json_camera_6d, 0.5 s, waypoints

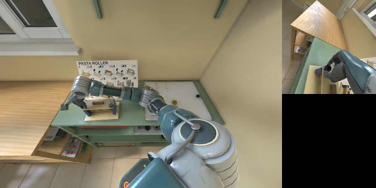R -358 76 577, 2 63 77, -95 -23 21, 9, tips 15 30 124, 15 65 125, 7 45 63, -10 43 56, -22 42 51. Base. Head -39 50. Camera 618, 0 -64 -77
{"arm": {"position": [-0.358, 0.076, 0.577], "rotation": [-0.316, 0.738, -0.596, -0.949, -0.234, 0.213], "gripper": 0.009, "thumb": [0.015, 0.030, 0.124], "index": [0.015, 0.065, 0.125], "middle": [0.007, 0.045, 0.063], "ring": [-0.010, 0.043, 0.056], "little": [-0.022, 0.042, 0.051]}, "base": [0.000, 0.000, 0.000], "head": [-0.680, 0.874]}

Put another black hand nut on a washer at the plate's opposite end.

{"arm": {"position": [-0.360, 0.075, 0.575], "rotation": [-0.865, 0.398, -0.305, -0.502, -0.668, 0.550], "gripper": 0.008, "thumb": [0.015, 0.029, 0.124], "index": [0.015, 0.065, 0.125], "middle": [0.007, 0.045, 0.063], "ring": [-0.010, 0.043, 0.056], "little": [-0.021, 0.042, 0.051]}, "base": [0.000, 0.000, 0.000], "head": [-0.679, 0.874]}
